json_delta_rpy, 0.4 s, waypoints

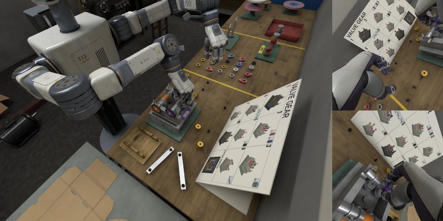R 531 83 147, -8 -27 -96, 99 5 -10, 11, tips 15 34 124, 23 59 125, 6 60 125, -10 42 56, -22 42 51. L 533 326 206, 0 0 -100, -88 47 0, 33, tips 15 -23 125, 24 -71 126, 6 -70 125, -10 -40 66, -22 -39 60. Camera 765 -271 657, -40 44 -80, 80 60 -6

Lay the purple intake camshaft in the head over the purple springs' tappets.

{"right": {"position": {"x": -0.4, "y": 0.3, "z": -0.9}, "rotation": {"roll": -1.6, "pitch": 1.7, "yaw": 1.1}, "grip": 0.00, "thumb": {"thumb_x": 3.0, "thumb_y": 28.8, "thumb_z": -12.1}, "index": {"index_x": -2.2, "index_y": -14.2, "index_z": -5.8}, "middle": {"middle_x": -1.0, "middle_y": -13.3, "middle_z": -6.7}, "ring": {"ring_x": -0.1, "ring_y": 0.2, "ring_z": -0.1}, "little": {"little_x": 0.5, "little_y": -0.4, "little_z": 0.3}}, "left": {"position": {"x": -0.6, "y": -0.1, "z": 0.3}, "thumb": {"thumb_x": 0.1, "thumb_y": 0.0, "thumb_z": 0.0}, "index": {"index_x": 0.0, "index_y": 0.2, "index_z": 0.0}, "middle": {"middle_x": 0.0, "middle_y": 0.2, "middle_z": -0.1}, "ring": {"ring_x": -0.1, "ring_y": -0.4, "ring_z": -0.5}, "little": {"little_x": 0.6, "little_y": -0.3, "little_z": -0.6}}}
